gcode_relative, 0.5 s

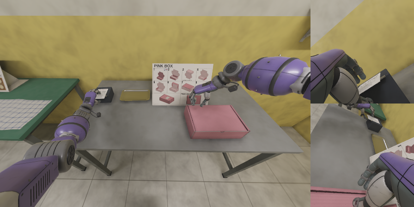R 546 -236 170, -9 -4 -100, 41 91 -7, 26, tips 15 27 125, 21 68 125, 4 68 125, -13 68 122. L 706 404 80, 77 5 -64, -64 -4 -77, 40, tips 15 -19 125, 21 -75 125, 4 -74 126, -13 -75 122. Base. Head 0 45. Camera 138 0 581, 71 0 -71, 0 -100 0

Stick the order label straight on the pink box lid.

T1 G91 G1 X0.0 Y0.0 Z0.0 A0.0 B0.0 C0.0 S25.9
T2 G91 G1 X-0.1 Y-0.4 Z0.0 A0.0 B0.0 C0.0 S20.8
T2 M100 (thumb) 0.1 -8.4 0.0
T2 M100 (index) 0.0 8.2 0.0
T2 M100 (middle) 0.0 9.5 0.0
T2 M100 (ring) 0.0 10.0 0.0
